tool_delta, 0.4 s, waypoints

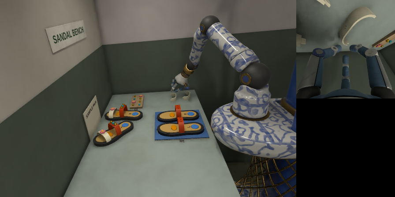R 139 582 1299, -46 82 34, -87 -50 2, 26, tips 0 -21 147, 18 10 147, -18 10 147. Base. Camera 638, -4 44 90, 100 9 0

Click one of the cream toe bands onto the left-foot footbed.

R508486523500500500494t500503499i497498499m503498499 B500500500
